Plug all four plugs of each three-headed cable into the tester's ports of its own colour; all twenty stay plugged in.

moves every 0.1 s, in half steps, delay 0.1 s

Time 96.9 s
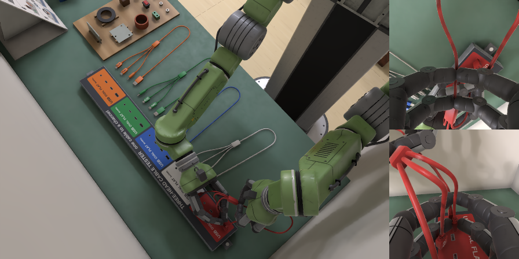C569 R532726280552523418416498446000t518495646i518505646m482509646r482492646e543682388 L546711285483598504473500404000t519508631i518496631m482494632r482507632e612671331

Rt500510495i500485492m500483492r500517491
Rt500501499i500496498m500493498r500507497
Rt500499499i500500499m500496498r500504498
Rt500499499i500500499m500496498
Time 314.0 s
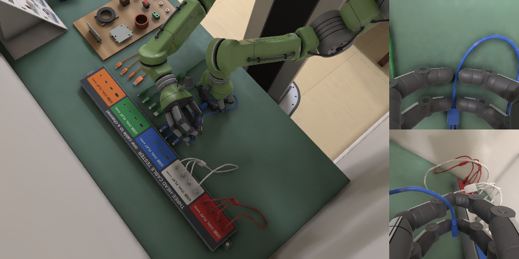C569 R515726336548514414430447452000t519497644i518506645m482508646r482492646e529691448 L530745373500600500569500428004t518511630i518492630m482492630r482509630e604688396

Li500505500m500505500r500495500
Lt500496500i500505500m500505500r500495500
Lt500496500i500505500m500503500r500497500
Lt500495500i500505500m500501499r500499499
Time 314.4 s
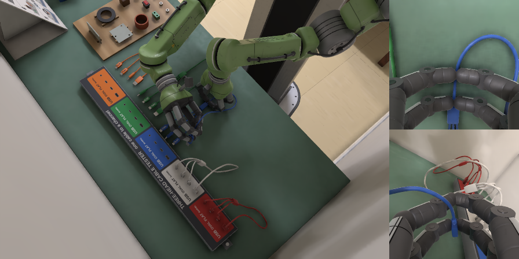C569 R515726336548514414430447452000t519497644i518506645m482508646r482492646e529691448 L530745373499600500569500428000t518509631i518495632m482493632r482508632e604688396

Lt500497498i500505497m500506497r500495497
Lt500492494i500513491m500513491r500487491
L504506501500498500500t500487490i500519485m500520486r500480486
L504498501t500486490i500521484m500522484r500478484
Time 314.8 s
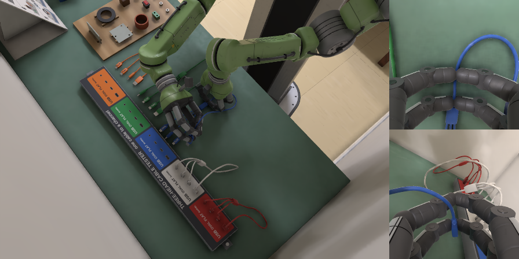C569 R515726336548514414430447452000t519497644i518506645m482508646r482492646e529691448 L530745373500600500570500428000t518508631i518495631m482493631r482507631e604688396

L504488501500500500500
R494496495507500498500 L503476500t500487491i500519486m500520486r500481487
R479490487517500490500 L500470500t500491494i500514491m500514491r500487492
R468484479525500486500 L498470499t500493496i500511493m500511494r500489494
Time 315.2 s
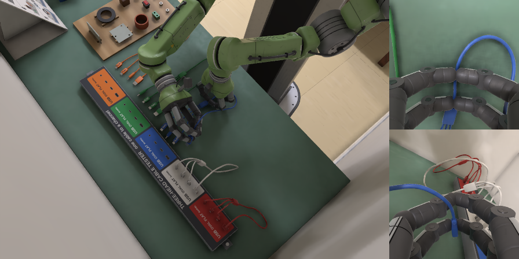C569 R513726335549517414428451450000t519497644i518506645m482508646r482492646e527690446 L531741373500600500570501428000t518508631i518495631m482493631r482506631e604687396

R464486478531500485500 L498470496
R462486474532502484500 L495468494
R463488476532502484500 L493468492t500493495m500512493
R463488476531500485500 L493466492
